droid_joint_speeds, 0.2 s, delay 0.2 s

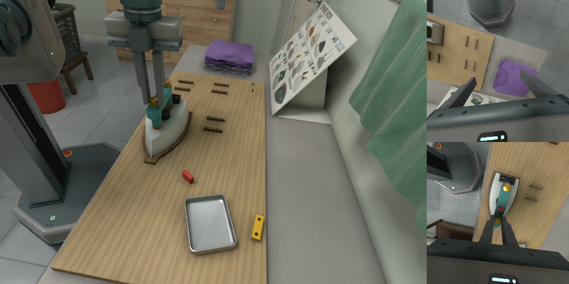R joints -4 134 2 127 126 -64 139, 407 -418 157, 0 0 -100, 95 -33 0, 20. L joints 119 5 -99 61 -62 98 -124, 660 -14 263, 0 0 -100, 0 100 0, 128. Torso joints 539. Base. Camera 394 -882 448, 24 69 -68, 96 -28 6

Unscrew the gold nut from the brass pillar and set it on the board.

[-0.05, -0.41, 0.35, 0.00, -0.24, -0.39, -1.78, 1.00, 0.00, 0.01, 0.00, 0.01, 0.00, 0.00, 0.00, 0.00, 0.000, 0.000, 0.000, 0.00]
